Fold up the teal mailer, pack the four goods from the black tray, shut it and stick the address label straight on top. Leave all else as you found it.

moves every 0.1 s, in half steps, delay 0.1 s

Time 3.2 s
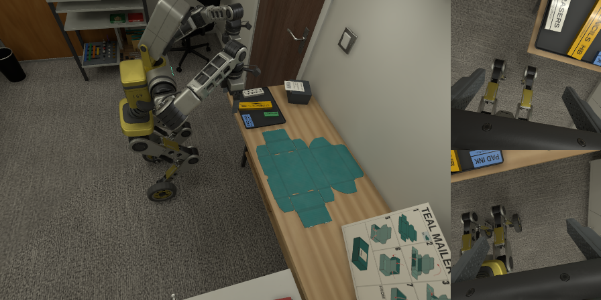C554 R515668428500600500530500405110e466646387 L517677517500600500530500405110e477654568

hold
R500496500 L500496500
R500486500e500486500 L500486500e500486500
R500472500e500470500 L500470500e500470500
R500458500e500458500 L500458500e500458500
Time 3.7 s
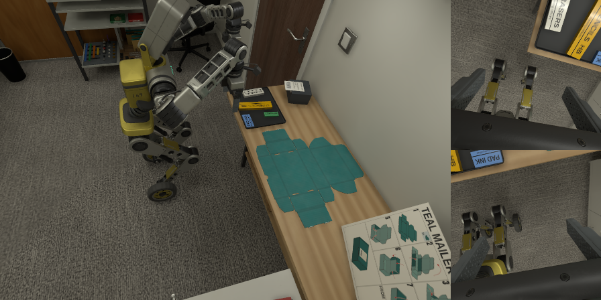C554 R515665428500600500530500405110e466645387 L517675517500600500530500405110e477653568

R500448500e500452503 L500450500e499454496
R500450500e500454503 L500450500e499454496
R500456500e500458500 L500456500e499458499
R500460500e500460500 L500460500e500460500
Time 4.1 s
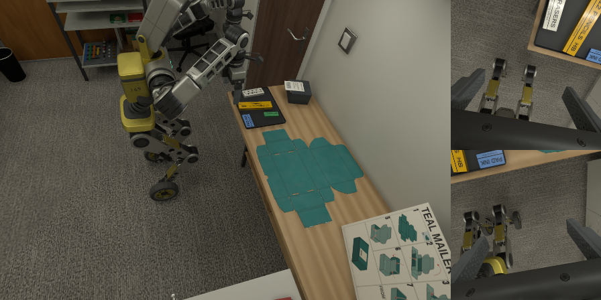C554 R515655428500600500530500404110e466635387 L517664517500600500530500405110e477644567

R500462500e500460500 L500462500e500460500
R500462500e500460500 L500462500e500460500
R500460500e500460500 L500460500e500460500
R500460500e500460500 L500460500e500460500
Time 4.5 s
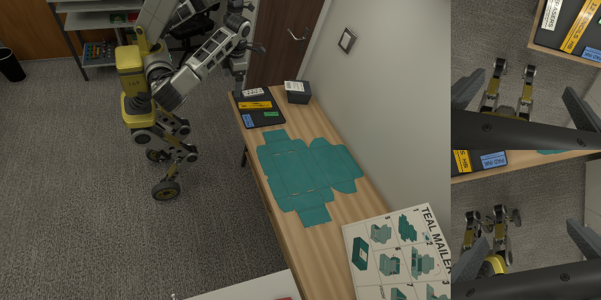C554 R515646428500600500530500404110e466626387 L517656517500600500530500405110e477635567

R500460500e500460500 L500460500e500460500
R500462500e500460500 L500462500e500462500
R500468500e500466497 L500468500e503466503
R500482500e501476493 L500480500e503474506
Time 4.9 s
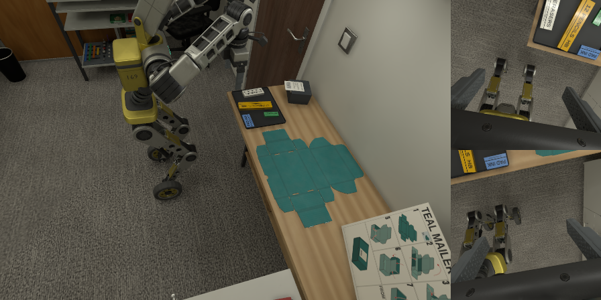C554 R515638428500600500530500405110e466618387 L517647517500600500530500405110e477626567

R500494500
hold
hold
hold
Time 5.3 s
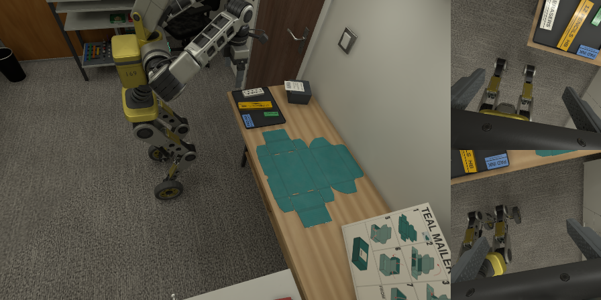C554 R515636428500600500530500405110e466615386 L517646517500600500530500405110e477623568

hold
B500500499
B500500495
B501500488
B501500481
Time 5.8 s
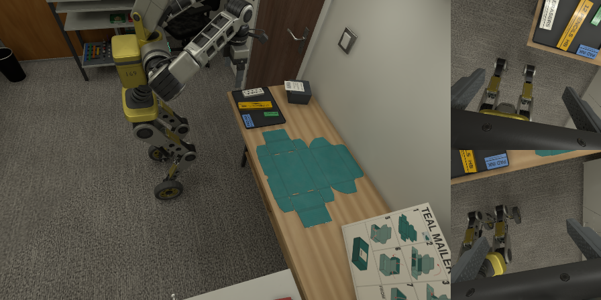C554 R514636428500600500529500404110e465615386 L517646516500600500529500404110e478623568

B501500475
B501500469
R499500499 L499500499 B502500463
B503500457
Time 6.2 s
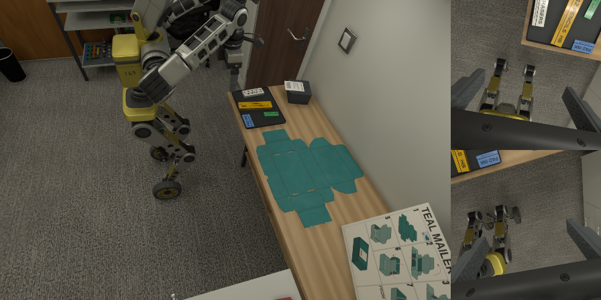C554 R510636421500600500522500402110e458615383 L519646509500600500522500403110e483623563

L501500499 B503500451
L501500499 B503500445
B503500441
B503500436
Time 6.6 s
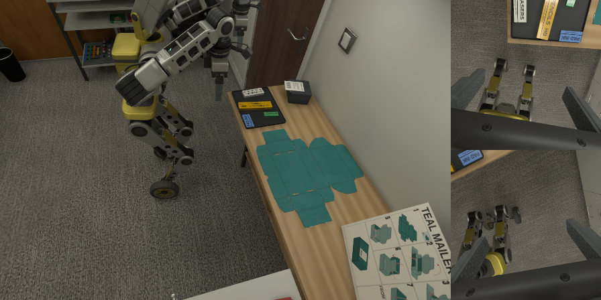C554 R499636409500600500508500400110e442615379 L521646495500600500508500400110e494623553

B503499432
R499500499 B503499428
L499500499 B504500425
B504500422
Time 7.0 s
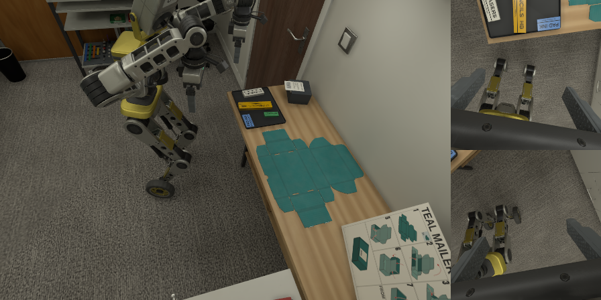C554 R482636394500600500487500401110e420615377 L520646474500600500488500401110e506623537

B504500420
B504500418
B504500416
B504499415
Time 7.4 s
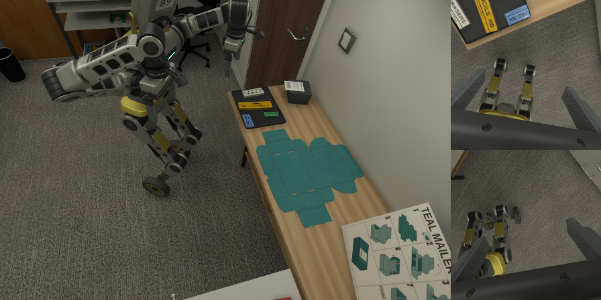C554 R454636381500600500461500408110e387615382 L513646448500600500461500408110e517623509

B504499415
B505500415
B505500415
B504500416
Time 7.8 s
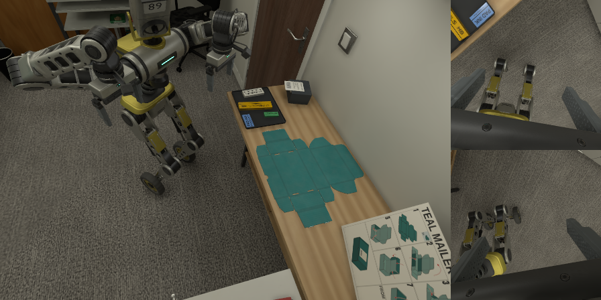C554 R430636376500600500441500419110e367615390 L502646428500600500441500419110e519623490

B504500418
B504500421
B504499424
B504499427
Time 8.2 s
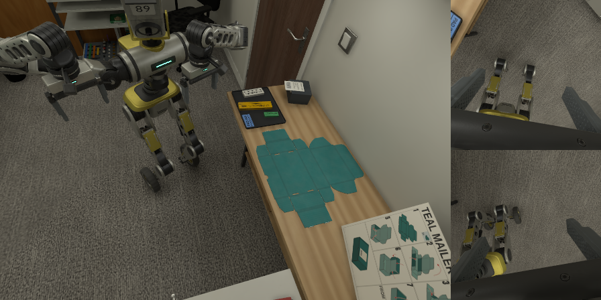C554 R402636377500600500423500436110e345615407 L485646409500600500423500436110e517623465

B503500430
B503500434
B503500438
B503500443
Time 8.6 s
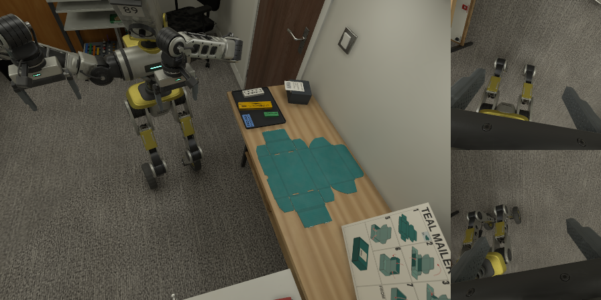C554 R379636384500600500411500454110e330615424 L467646398500600500411500454110e510623445

B503500448
B502500454
B502500460
B502500466
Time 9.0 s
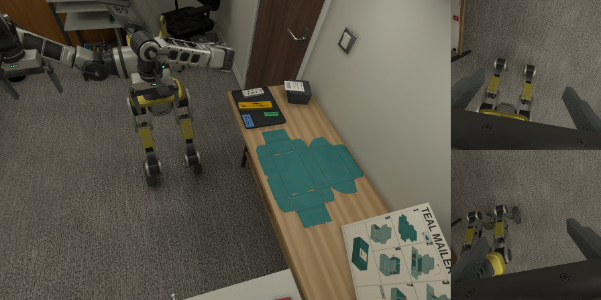C554 R363636392500600500405500469110e321615440 L452646391500600500405500468110e503623431

R501500499 B502500472
L503500500 B501500478
B500500484
R503498500 B500500491
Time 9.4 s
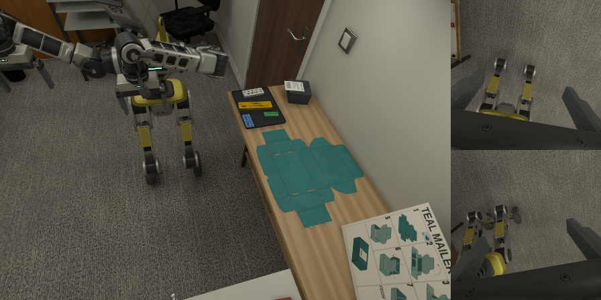C554 R355636397500600500403500477110e318615448 L444646389500600500403500477110e498623424

B502500497
R501500499 B507500500
B515500500
B525500500
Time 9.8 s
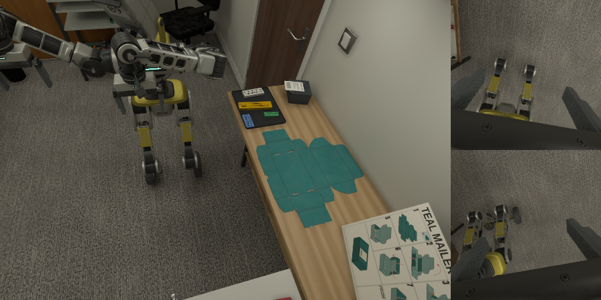C554 R354636397500600500402500479110e317614449 L443646388500600500402500479110e497623422

B534500500
B542500500
B549500500
B555500500
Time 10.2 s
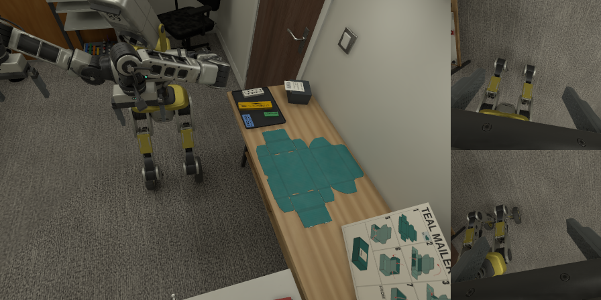C554 R357636384500600500402500479110e320615436 L446646374500600500402500479110e500623409

B561500500
B565500500
B567500500
B568500500
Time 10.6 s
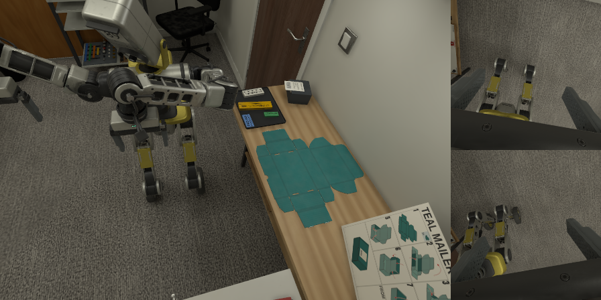C554 R363636358500600500402500479110e326615410 L451646349500600500402500478110e506623384

B569500499
B569500499
B567500500
B563500500
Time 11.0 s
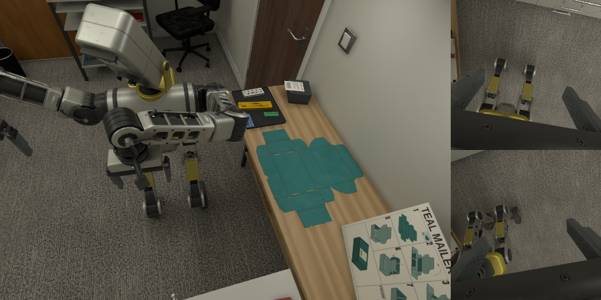C554 R369636329500600500402500479110e332615381 L457646319500600500402500479110e512623354

B558500500
B553500500
B547500500
B539500500
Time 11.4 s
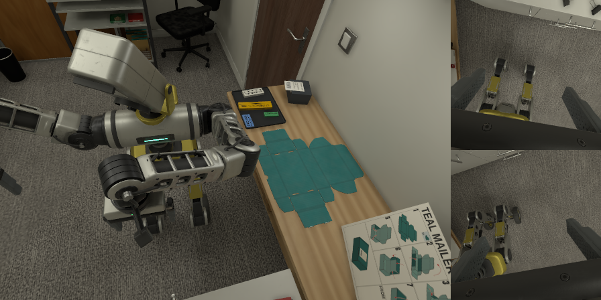C554 R375636304500600500402500479110e338615356 L463646294500600500402500479110e517623329

B531500500
B522500500
B513500500
hold
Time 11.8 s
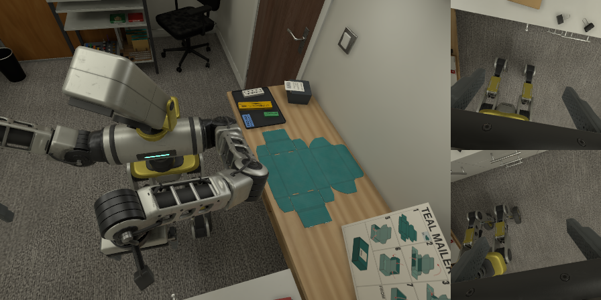C554 R378636290500600500402500479110e341615342 L466646280500600500402500479110e520623315

B500500504
B500500511
B502500518
B504500524
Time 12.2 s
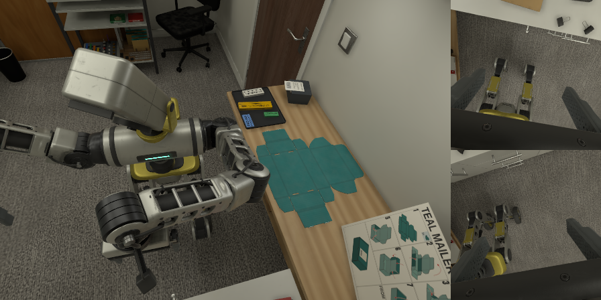C554 R379636288500600500403500477110e341615339 L467646280500600500403500477110e521623315

L501500499 B504500530
B505500536
L503500500 B505500543
R501500499 B506500548
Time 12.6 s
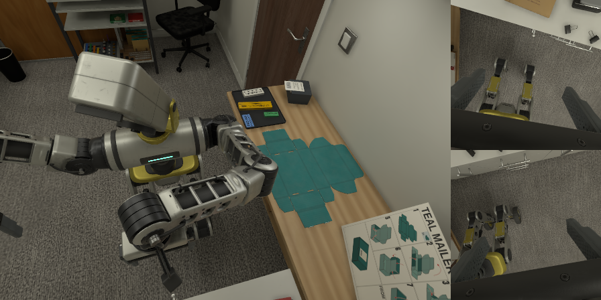C554 R389636279500600500405500467110e348615324 L478646280500600500405500467110e529623322

B506500554
B507500559
R503500500 B507500563
B508501567
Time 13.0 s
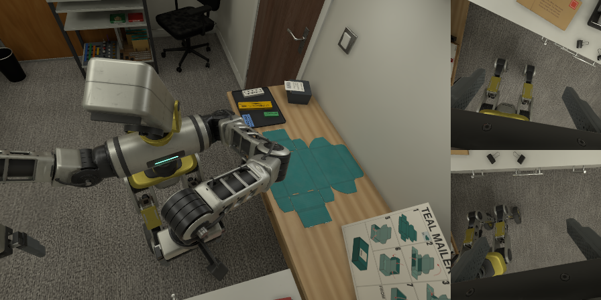C554 R405636269500600500411500454110e356614309 L493646282500600500411500454110e537623330

L501500501 B508501571
B508501575
B509500578
B509500581
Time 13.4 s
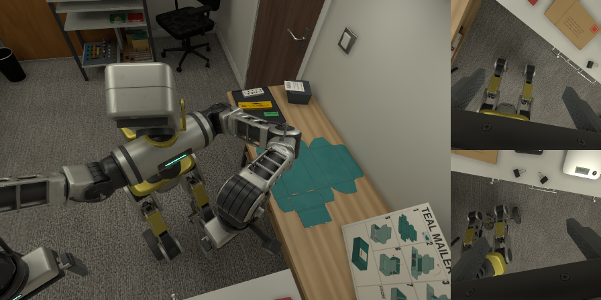C554 R431636258500600500423500436110e374614288 L514646290500600500423500436110e546623346

B509501582
B510501583
B510501584
B510501585
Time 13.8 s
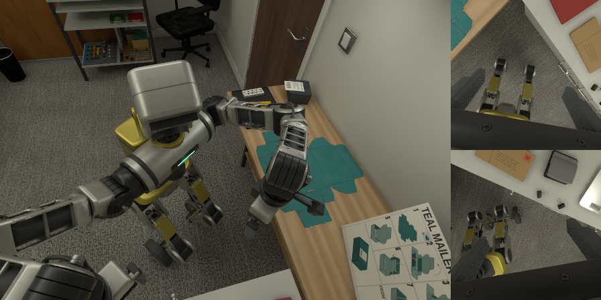C554 R463636253500600500441500419110e400614268 L535646305500600500441500419110e553623367

B509501585
B509501585
R500500500 B509500583
B510500581
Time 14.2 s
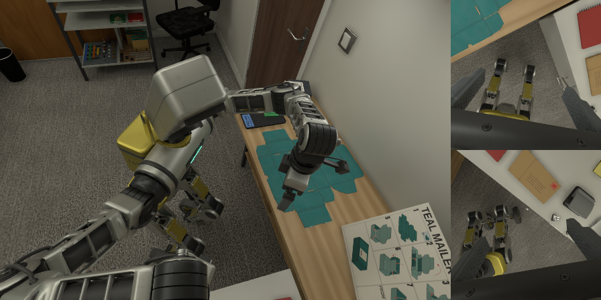C554 R496636256500600500463500407110e432614254 L553646325500600500464500407110e554623389

B509501579
B509501576
B508501573
B508500569
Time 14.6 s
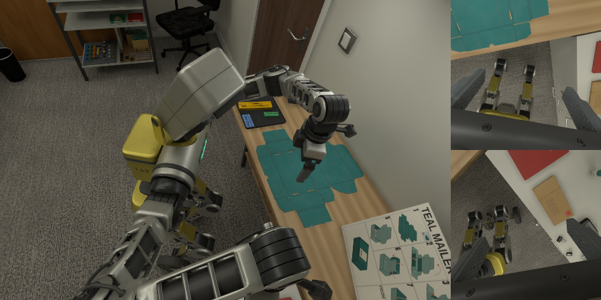C554 R526636267500600500487500401110e464614250 L564646347500600500487500401110e550623410

B507500565
B507500561
R499500499 B507501556
B506500550
